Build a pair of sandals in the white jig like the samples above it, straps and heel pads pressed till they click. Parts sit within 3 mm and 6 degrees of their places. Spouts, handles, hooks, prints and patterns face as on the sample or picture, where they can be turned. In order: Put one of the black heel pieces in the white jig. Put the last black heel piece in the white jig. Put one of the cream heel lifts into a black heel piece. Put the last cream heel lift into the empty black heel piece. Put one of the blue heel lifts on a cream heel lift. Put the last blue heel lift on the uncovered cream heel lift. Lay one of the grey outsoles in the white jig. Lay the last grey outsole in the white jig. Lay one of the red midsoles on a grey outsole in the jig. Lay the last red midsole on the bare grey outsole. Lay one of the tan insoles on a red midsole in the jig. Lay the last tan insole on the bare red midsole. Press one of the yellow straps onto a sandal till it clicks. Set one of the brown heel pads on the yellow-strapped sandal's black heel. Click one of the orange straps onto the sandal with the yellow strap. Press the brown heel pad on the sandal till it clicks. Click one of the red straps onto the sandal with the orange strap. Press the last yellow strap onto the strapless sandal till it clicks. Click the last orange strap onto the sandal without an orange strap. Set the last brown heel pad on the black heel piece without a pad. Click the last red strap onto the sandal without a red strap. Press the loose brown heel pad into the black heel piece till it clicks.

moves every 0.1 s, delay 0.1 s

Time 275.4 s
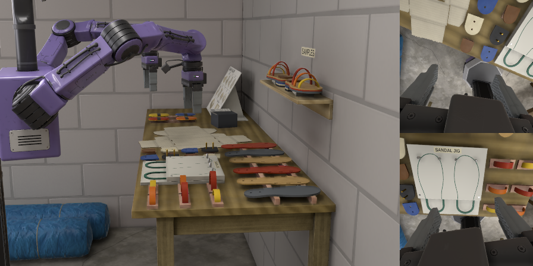C512 R494567656500600500532500405094e449507585 L450559738500600500532500405094e367505746

hold
R500500499
R502499498500501499500
R506498494500502496500
R511496489501504493500
R515494484502506490500
R520491479503508487500e498494474
R523489475504510484500e497494468
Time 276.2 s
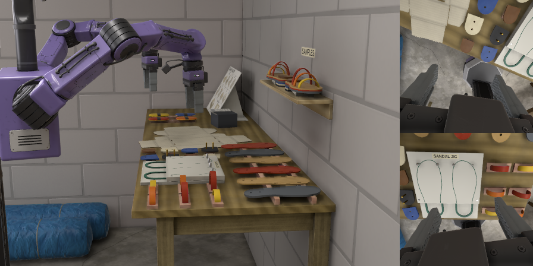C512 R497566653506600501529499404094e448506582 L450560738500600500532500405094e367505746

R525485473506511481500e495494461
R526481471509511479500e492494456
R525476471512512477500e489495450
R523471470516512476500
R519466466519513477500
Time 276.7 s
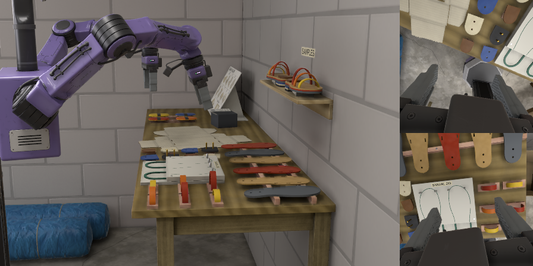C512 R507560643531595507515503401094e447503567 L450560738500600500532500405094e367505746

R515464458522516480500
R510464448524519485500e471508432
R506468439527521489500e466514430
R502472436529521492500e462521430
R500475442532518489500e460531431
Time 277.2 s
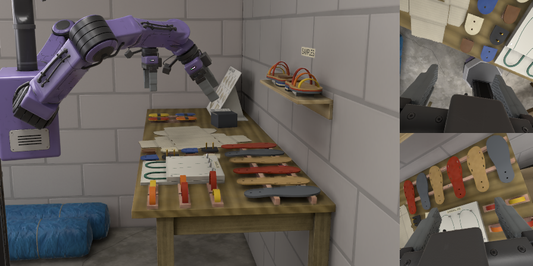C512 R514547626556579523496530405094e438505542 L450560738500600500532500405094e367505746

R500474462531510479500e463536440
R499471494523497467500e471529457
R492470529511482458500e482514479
R479474559499469455500e492497497 L500500501
R462483578493459458500e498487507
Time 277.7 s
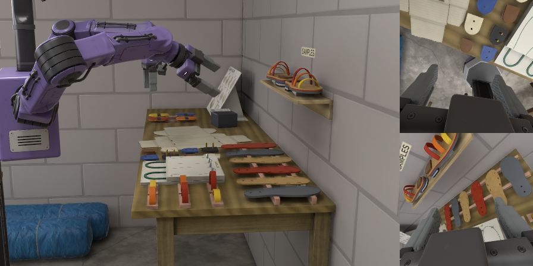C512 R514536614578547542504563422094e426515521 L450559738500600500532500405094e367505746

R447495583494453467500e502484512
R439506575497452481500e504486513
R438517560500455497500e506490512
R441526544498460510500e507494510
R446535530494465519500
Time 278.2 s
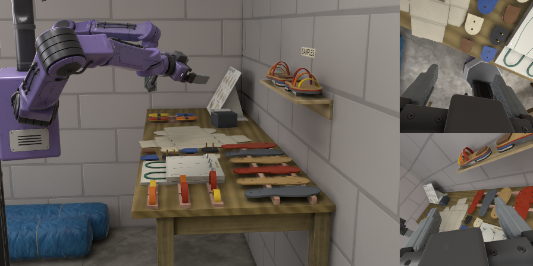C512 R496533642556519581567547443094e426510524 L450559738500600500532500405094e367505746

R450544516488470524500e509497509
R456550503482475526500e509497508
R461555491476481526500e509498508
R468559479471486526500e508498508
R476561469467492524500e508498509
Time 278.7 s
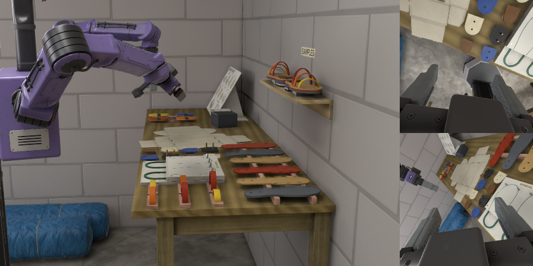C512 R476549648512541590571561463094e429509527 L450559738500600500532500405094e367505746

R483559461464497521500e508497509
R491556454462502518500e508497509
R498550449462505514500e507497508
R504544446462508510500e507498508
R508538446464510507500e507498508
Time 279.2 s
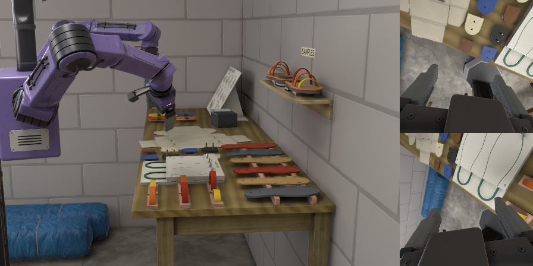C512 R469571634491578562556555439094e431509530 L450559738500600500532500405094e367505746

R512530447466512504500e506498508
R514524450469513501500e506498507
R515518454472513499500e505498507
R516513459475512497500e505498506
R515508465479510497500e504498506
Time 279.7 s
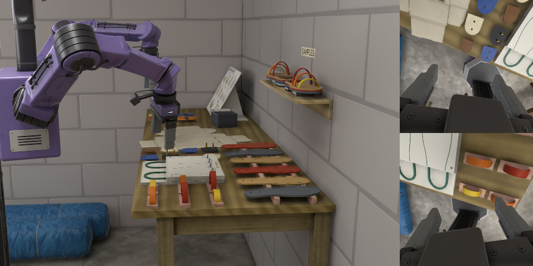C512 R473583613493597524543525413094e433509532 L450559738500600500532500405094e367505746

R513505472483509497500e504499505
R510503478487507497500e503499504
R507502485491505497500e502499502
R504501491
hold
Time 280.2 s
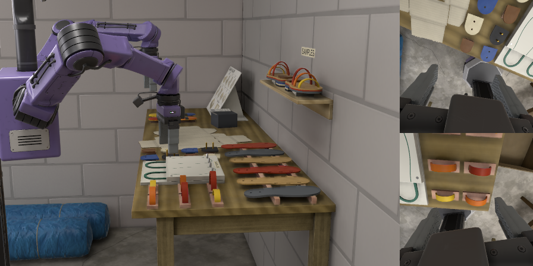C512 R478586602499600502533502406094e434508533 L450559738500600500532500405094e367505746

hold
hold
hold
B504500498
B517500492
B533500484
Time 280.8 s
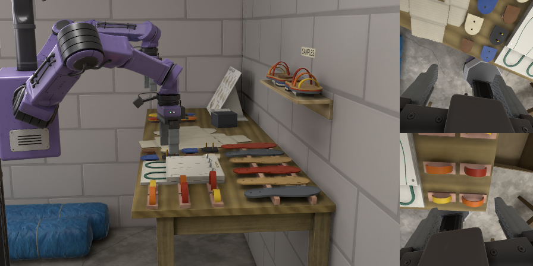C512 R479586601500600500532500405094e435508533 L450559738500600500532500405094e367505746

R505502501 B544499478
B545499477
R503501499 B537499482
R497498499 B522500491
hold
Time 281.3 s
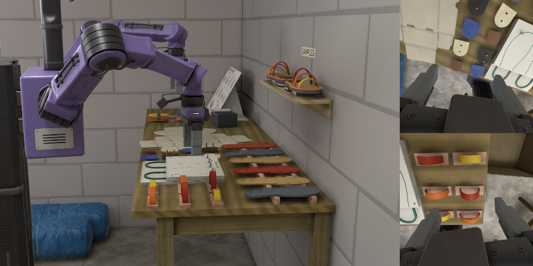C512 R498587599499600500525500403094e447508534 L479560737499600500525500403094e394505751

hold
hold
hold
hold
hold
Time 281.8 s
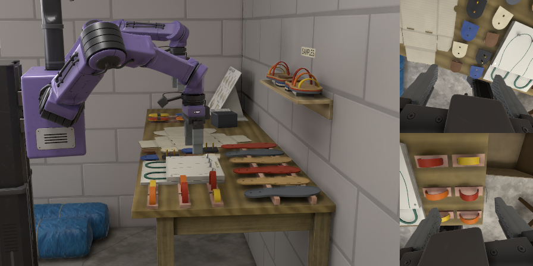C512 R497586598500600500525500403094e448508534 L478559737500600500525500403094e396505751

hold
L499500500
L505508501
L513519502500500500460
L522533504500502500460
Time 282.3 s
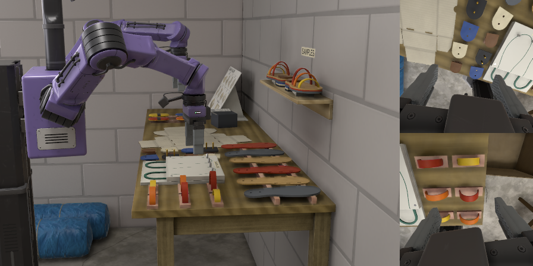C512 R497586598500600500525500403094e448508534 L479560737500600500525500403094e396505751

L529544505500503500460
L533552506500505500465e535521499
L536556506500505500500e537525498
L537558506500506499500
L537558506500506499500
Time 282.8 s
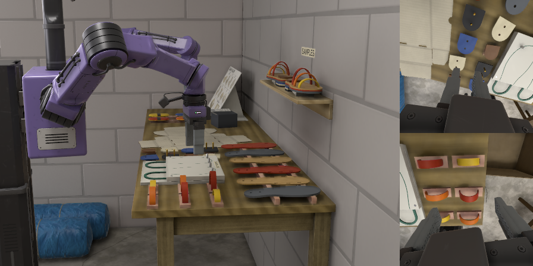C512 R498586598500600500525500403094e448508534 L489576739499600500521500402024e407510751

L537558507500506499500
L537558506500506499500
L537558506500506499500
L536557506501506499500e537540485
L530550505
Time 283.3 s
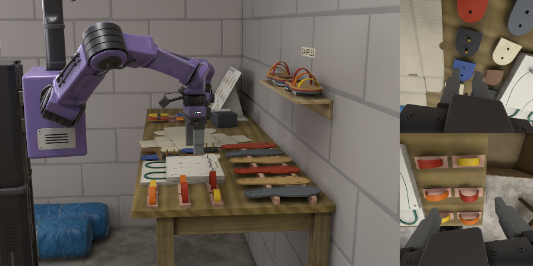C512 R498586598500600500525500403094e448508534 L504598742499600499513499401024e423522747

L523541504
L514526502
L507514501
L503505500500500499500
hold
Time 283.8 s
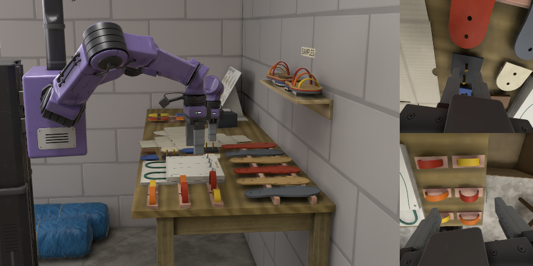C512 R498586598500600500525500403094e448508534 L512613744499600500510500400024e432533743

hold
hold
L501508500
L501516500
L501519500
L500516501
